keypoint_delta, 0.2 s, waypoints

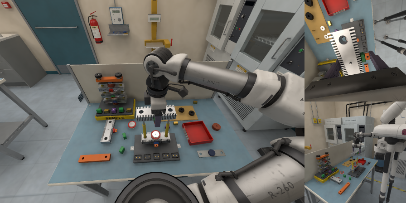R 17 355 293, 0 100 1, 7 1 -100, 81. Base. Camera 645, 0 69 72, 100 0 0

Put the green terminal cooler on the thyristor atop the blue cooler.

R503507513502500487498500513 B500500500
